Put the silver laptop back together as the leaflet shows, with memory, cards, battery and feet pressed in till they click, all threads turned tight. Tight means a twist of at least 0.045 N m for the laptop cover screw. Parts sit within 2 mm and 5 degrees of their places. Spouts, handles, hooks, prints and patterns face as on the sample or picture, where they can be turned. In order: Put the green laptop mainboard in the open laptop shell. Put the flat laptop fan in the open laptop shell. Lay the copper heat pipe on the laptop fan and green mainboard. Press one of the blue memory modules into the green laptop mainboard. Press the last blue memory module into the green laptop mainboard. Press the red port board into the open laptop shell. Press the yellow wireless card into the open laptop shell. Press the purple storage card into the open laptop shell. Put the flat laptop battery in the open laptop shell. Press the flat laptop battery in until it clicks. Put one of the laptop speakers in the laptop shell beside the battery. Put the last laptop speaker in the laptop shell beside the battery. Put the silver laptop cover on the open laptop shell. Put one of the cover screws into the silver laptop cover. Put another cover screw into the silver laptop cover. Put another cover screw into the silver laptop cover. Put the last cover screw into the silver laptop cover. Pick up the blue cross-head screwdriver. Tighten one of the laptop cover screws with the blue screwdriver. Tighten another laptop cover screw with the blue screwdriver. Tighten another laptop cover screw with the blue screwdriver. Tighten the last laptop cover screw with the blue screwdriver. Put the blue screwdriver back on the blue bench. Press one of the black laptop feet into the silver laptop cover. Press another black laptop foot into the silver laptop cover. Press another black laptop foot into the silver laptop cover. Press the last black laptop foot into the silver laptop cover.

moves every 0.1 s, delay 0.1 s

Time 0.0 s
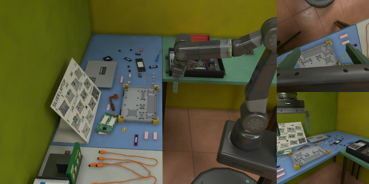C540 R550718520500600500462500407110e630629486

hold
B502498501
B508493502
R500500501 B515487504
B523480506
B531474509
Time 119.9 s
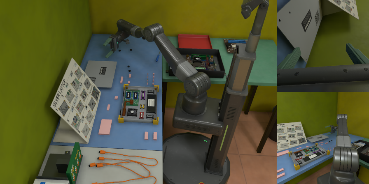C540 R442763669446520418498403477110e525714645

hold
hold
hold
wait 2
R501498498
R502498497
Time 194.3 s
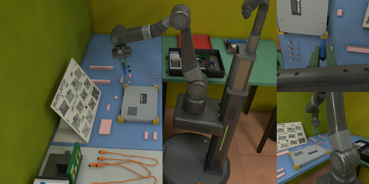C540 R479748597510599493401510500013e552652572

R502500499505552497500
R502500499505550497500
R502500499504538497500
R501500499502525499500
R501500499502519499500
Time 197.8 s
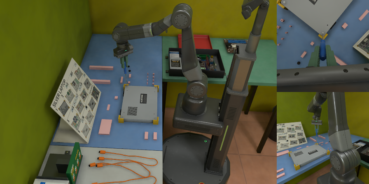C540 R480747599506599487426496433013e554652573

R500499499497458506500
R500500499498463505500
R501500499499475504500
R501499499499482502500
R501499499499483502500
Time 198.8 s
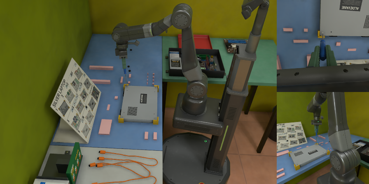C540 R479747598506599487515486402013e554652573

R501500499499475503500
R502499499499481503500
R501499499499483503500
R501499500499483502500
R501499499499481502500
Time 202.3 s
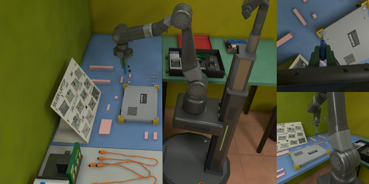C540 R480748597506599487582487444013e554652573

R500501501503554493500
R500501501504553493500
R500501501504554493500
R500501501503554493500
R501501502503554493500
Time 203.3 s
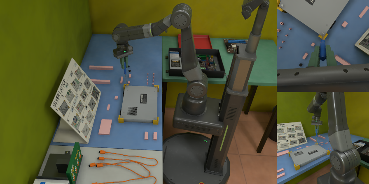C540 R480748599506599487414498449013e554652573

R502500500503554493500
R502500500504554493500
R502500499504553493500
R502500499503553493500
R502500499503554493500
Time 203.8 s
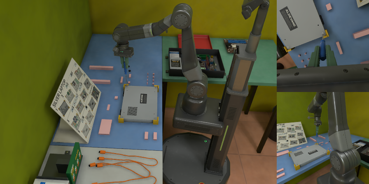C540 R480748599506599486411512544013e554652573

R502500499504554493500
R502500498503550494500
R501498499502530496500
R500496500501505499500
R500496500499477503500
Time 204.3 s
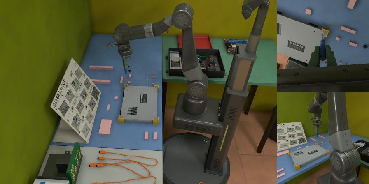C540 R481748599506599486467515593013e555651573

R500498501497457506500
R500499501497449507500
R500500501497447508500
R500500500497447508500
R499500500497447507500
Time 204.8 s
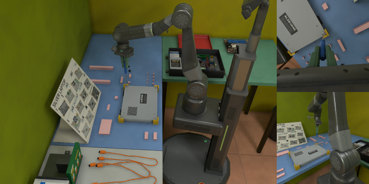C540 R481747599506599487409510539013e555651573

R499499500497447507500
R499499500496447507500
R500499499496447507500
R499500499497446507500
R499500499497446508500
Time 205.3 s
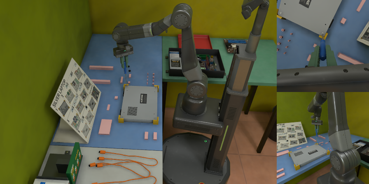C540 R480747599506599486416497446013e554652573

R500499498497447508500
R501499498497447507500
R501499498497447507500
R500500499497447507500
R501499498497447508500
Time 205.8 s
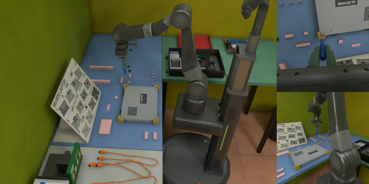C540 R479747598506599486499486401013e554652573

R501499498497447508500
R502499498497446507500
R502499499497446507500
R502499499497447507500
R503499500497447508500
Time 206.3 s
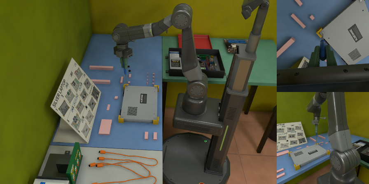C540 R480747597506599487584488447013e554652573

R503500500497447508500
R503500500497447507500
R504500500497450506500
R503500499498468504500
R501501499
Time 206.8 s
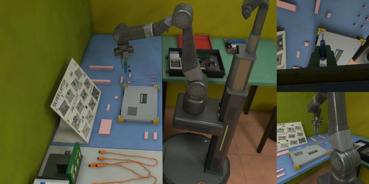C540 R481747597506599487593499536013e555651573

R498501499
R496501499
R497501500500500501500
R500501503
R502501504
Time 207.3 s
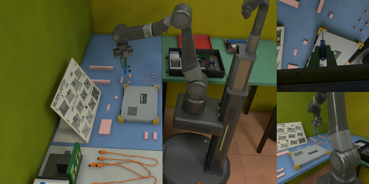C540 R480748597507599487592499540013e554652573

R503500504
R502500501502504500500
R500500498502507499500
R500500498502505499500
R500500499501502500500
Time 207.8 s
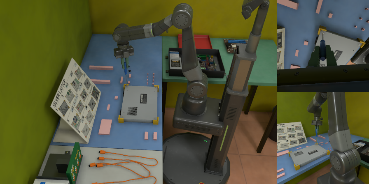C540 R480748598506599486594499534013e555651573

hold
hold
R500500500501519498500
R500500500503538495500
R500500500503548494500
R499500500503551493500
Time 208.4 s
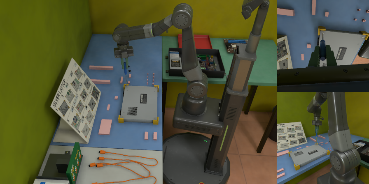C540 R480748597506599486600495507013e555651573

R499500500504553493500
R499500500504553492500
R500501501503554493500
R500501501503554493500
R500501501503554493500
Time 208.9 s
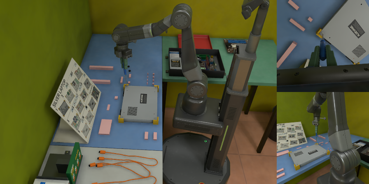C540 R480748598506599486561486422013e554652573

R500501501504554493500
R500501501503554493500
R500501501503553493500
R501501501503553493500
R501500501504554493500
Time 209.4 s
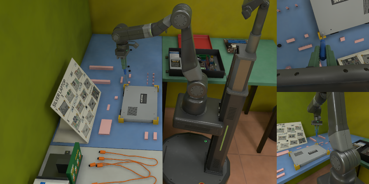C540 R479748599506599486466489407013e553652573

R502500501504554493500
R502500501503554493500
R502500501503554493500
R502500500504554493500
R502500499504553493500
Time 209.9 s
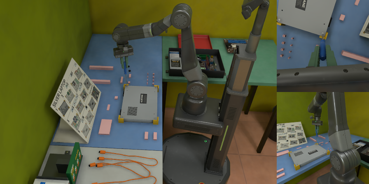C540 R480748599506599486403503477013e554652574

R502500499504553493500
R502500500503554493500
R502500500503554493500
R502500499504554493500
R501500498504550494500
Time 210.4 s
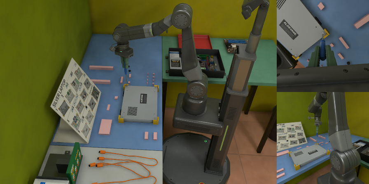C540 R481748599506599486429514569013e554652574

R501498499502530496500
R500496500501505500500
R500496501499477504500
R500498501498457506500
R500499501497448507500
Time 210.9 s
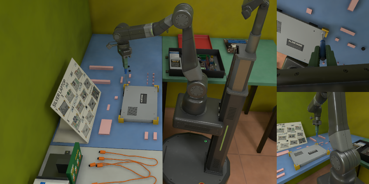C540 R481747599506599487455514588013e555651573

R499500500497447507500
R499500500497447507500
R499500500497447507500
R500499500496447507500
R500499499496447507500
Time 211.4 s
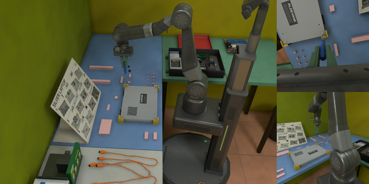C540 R480747599506599487401507511013e555652573

R500500499497447507500
R499500499497446508500
R499499499497446508500
R500499498497447507500
R501499498497447507500
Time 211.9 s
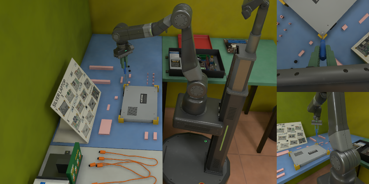C540 R479747599506599487436493423013e554652573

R501499498497447507500
R501499498497447507500
R501499498497447507500
R502499499496447508500
R502499499496446508500
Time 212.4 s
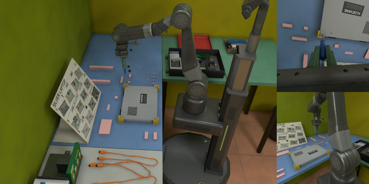C540 R479747598506599487529486405013e554652573

R502499499497446507500
R502500499498447507500
R502500499497447508500
R503499500496447508500
R504499500497447507500
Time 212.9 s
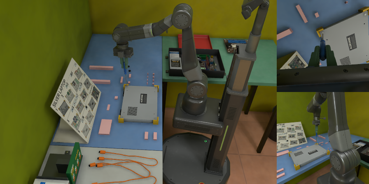C540 R480747597506599487596491473013e555651573

R504500500497450507500
R502501500498468505500
R501502500
R499501498
R497501498
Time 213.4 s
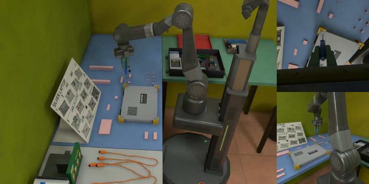C540 R481748598506599486592500539013e556651573

R497501500500500500500
R499501503
R501501505
R503500504
R502500501502504500500
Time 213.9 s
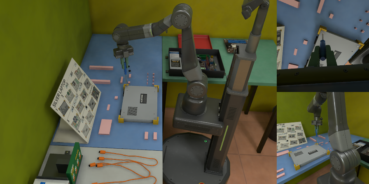C540 R480748598506599485592500540013e554652573

R501500498503507499500
R500500497
R501500499501502500500
hold
hold
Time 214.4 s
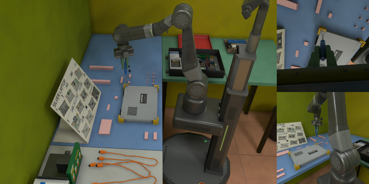C540 R481748597506599487594499534013e555651573

R500500499502519497500
R499500499503538495500
R499500500503548494500
R499501500503551493500
R499501501503553493500
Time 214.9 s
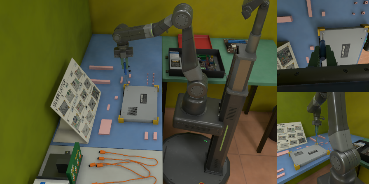C540 R480748597506599487599493489013e555651573

R499500500503551493500
R500500500503539495500
R500500500502526497500
R500500501501519498500
R500501501501518498500
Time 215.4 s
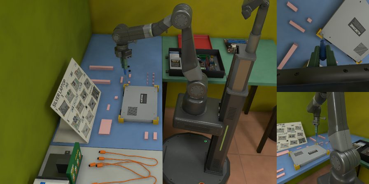C540 R480748598506599487561486422013e554652573

R500500500501518498500
R501500500502520498500
R500501500502532496500
R500501501503545494500
R500501501503552493500
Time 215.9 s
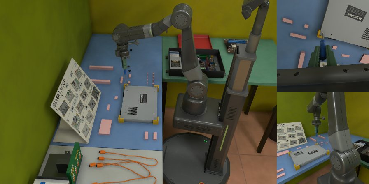C540 R479748598506599487524486404013e554652573

R501501501503554493500
R501501501503554493500
R501501501503551494500
R501501501503539495500
R501500500502526497500
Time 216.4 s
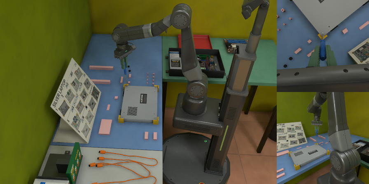C540 R480748599506599486433494426013e554652574

R501500500501519498500
R501500500501518498500
R501500500501518498500
R501500500502520498500
R501500500502532496500
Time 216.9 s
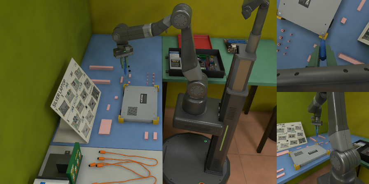C540 R480748599506599486409500458013e554652574

R502500500503543495500
R502500500502537495500
R501500500502525497500
R501500500501519498500
R501500500501518498500
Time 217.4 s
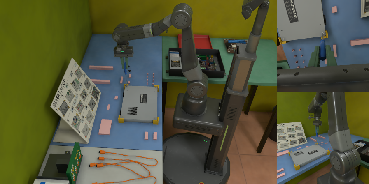C540 R480748599506599486402508516013e554652574

R501500500501518498500
R501500499502520498500
R501500499503532496500
R501500499503545494500
R501500499503552493500
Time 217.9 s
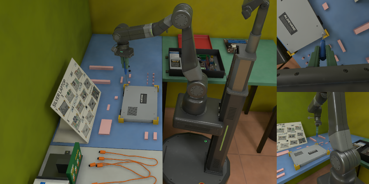C540 R481748599506599487417513555013e554652573

R502500499503550494500
R501498499502530497500
R501496500501505500500
R500496500499477503500
R500498501498457506500
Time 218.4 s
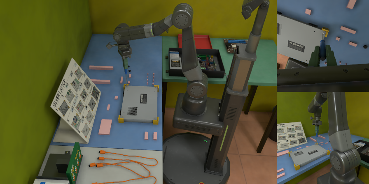C540 R481748599506599486466515593013e555651573

R499499501497449507500
R500500501497447507500
R500500500497447507500
R499500500496447507500
R499499500496447507500
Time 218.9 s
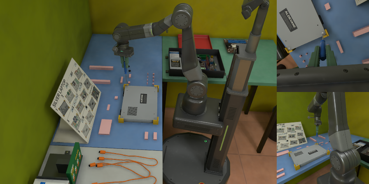C540 R480747599506599487405510531013e555651573

R499499500497447508500
R500499499497446508500
R500500498497446507500
R500500498497447507500
R500499499497447507500
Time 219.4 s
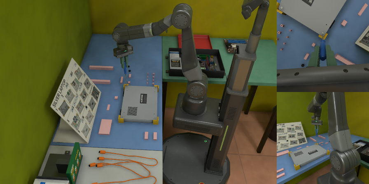C540 R480747599506599487422496437013e554652573

R500499499497447507500
R500499498497447507500
R501499498497447508500
R501499498496446508500
R502499499497446507500
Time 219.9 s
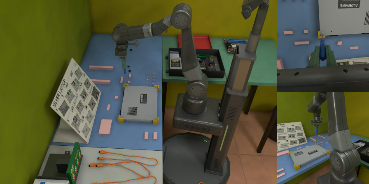C540 R479747598506599487509486401013e554652573

R502500499497447507500
R502499498497447507500
R502499499497447507500
R502499499497447508500
R503500500496447508500
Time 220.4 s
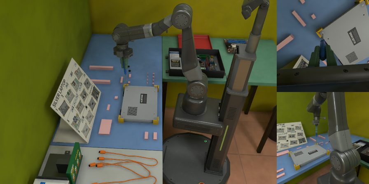C540 R480747597506599487588488455013e555651573

R504500500497447507500
R504500500497450507500
R502500500498468505500
R501501500499488502500
R499501499
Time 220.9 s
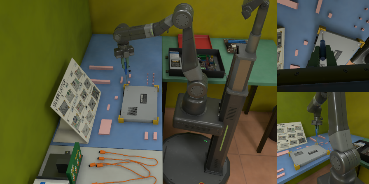C540 R481748597506599486593500538013e556651573

R497501498
R497501500
R499501502
R500501503
R501500503
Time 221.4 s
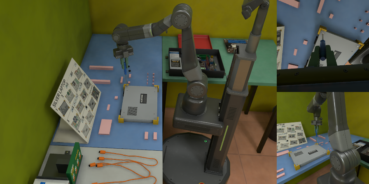C540 R480748598507599486592499540013e554652573

hold
R502499502
hold
R502500502
R501500502502501500500
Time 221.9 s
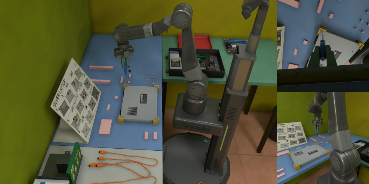C540 R481748598506599485592501540013e555651573

R501500501502503500500
R500500500503503499500
R500500499503503499500
R500500499502503500500
R501500499501503500500
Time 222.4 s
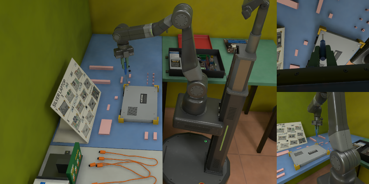C540 R480748598506599486593499536013e555651573

R501500499501502500500
hold
hold
hold
R500500500501518498500
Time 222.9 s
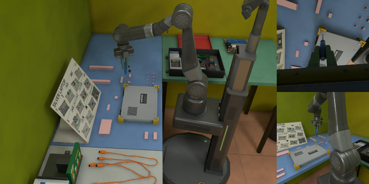C540 R481748597506599486594499533013e555651573

R500500500502537495500
R499500500503548493500
R499500499504552493500
R499500500504553493500
R499500500503553493500
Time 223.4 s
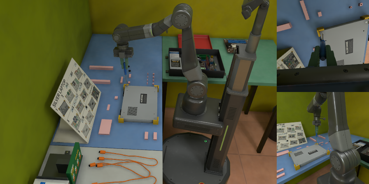C540 R480748597506599486595490470013e555651573

R499501501503554493500
R500501501503554493500
R500501501503554493500
R500501501503554493500
R500501501503554493500
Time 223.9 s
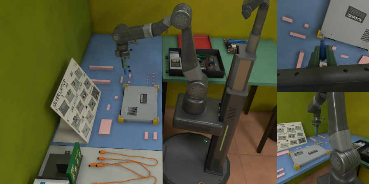C540 R479748598506599486525485404013e554652573

R501501501503554493500
R501501501503554493500
R501500501503553493500
R501500501504553493500
R501500500504554493500
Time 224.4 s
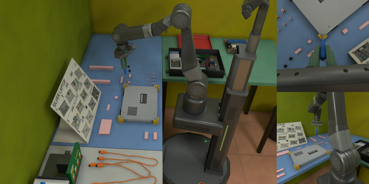C540 R480748599506599486432494427013e553652574

R502500500504554493500
R502500500503554494500
R502500500503554494500
R502500500503554493500
R502500500503554493500
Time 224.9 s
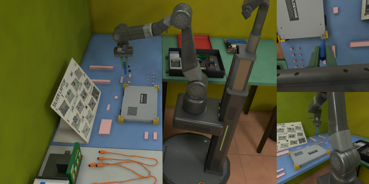C540 R480748599506599486402508517013e554652573

R502500499504554493500
R502500499504553493500
R501500499504550494500
R501500499502532496500
hold
